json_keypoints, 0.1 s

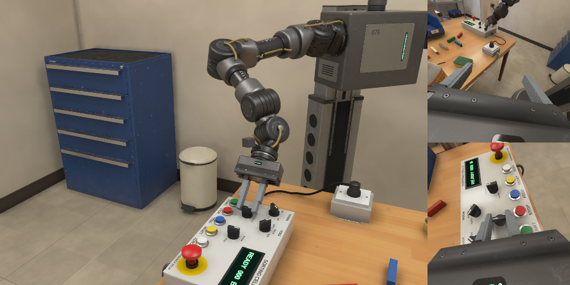R 503 -704 840, 51 -53 -68, -73 -69 0, 28. L 546 7 997, -23 -89 -40, -96 28 -8, 110. Camera 1193 -1026 1310, -88 30 -37, 33 95 -1
{"right": {"points": [442.4, -640.1, 921.7, 520.6, -687.5, 840.5, 485.8, -720.5, 840.2]}, "left": {"points": [573.3, 113.6, 1044.9, 483.8, 25.3, 991.9, 608.1, -11.4, 1002.7]}}

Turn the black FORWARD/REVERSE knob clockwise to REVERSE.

{"right": {"points": [456.5, -628.9, 922.2, 512.2, -698.2, 841.0, 495.0, -709.1, 841.1]}, "left": {"points": [572.3, 114.4, 1045.3, 482.9, 26.0, 992.3, 607.1, -10.7, 1003.2]}}
